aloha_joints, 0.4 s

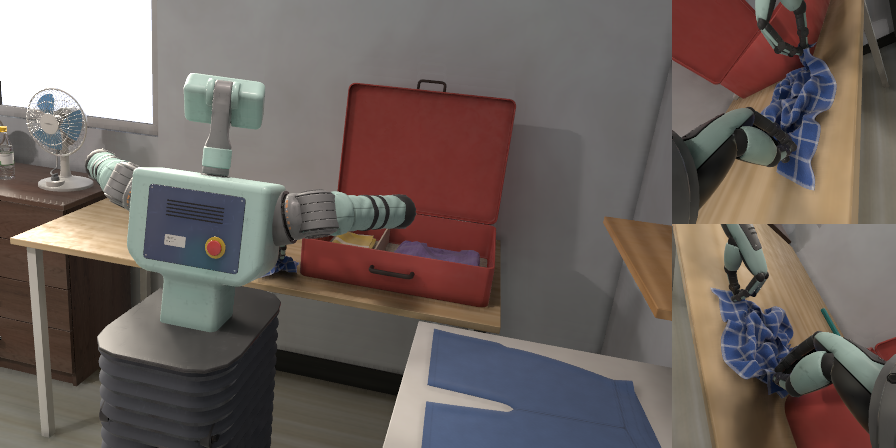R joints 81 54 -78 129 64 -79 92, 436 -50 68, 0 0 -100, 84 54 0, 0, tips 12 36 102, 15 48 104, 4 48 104. L joints 79 68 -90 130 42 -49 78, 438 116 28, 6 -6 -100, -75 66 -8, 0, tips 12 -44 101, 18 -42 104, 4 -35 99. Torso joints 188. Base. Camera -1212 -583 748, 93 21 -31, 25 -97 8
[1.371, 1.193, -1.579, 2.263, 0.740, -0.855, 1.361, 0.00, 0.012, -0.044, 0.101, 0.018, -0.042, 0.104, 0.004, -0.035, 0.099, 1.409, 0.938, -1.368, 2.250, 1.112, -1.380, 1.614, 0.00, 0.012, 0.036, 0.102, 0.015, 0.048, 0.104, 0.004, 0.048, 0.104, 0.188, 0.000, 0.000, 0.000]

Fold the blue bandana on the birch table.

[1.353, 1.210, -1.571, 2.278, 0.707, -0.841, 1.360, 0.35, 0.011, -0.017, 0.103, 0.019, -0.061, 0.106, 0.002, -0.059, 0.106, 1.409, 0.938, -1.368, 2.250, 1.112, -1.380, 1.614, 0.00, 0.016, 0.056, 0.092, 0.017, 0.031, 0.097, 0.004, 0.041, 0.101, 0.188, 0.000, 0.000, 0.000]
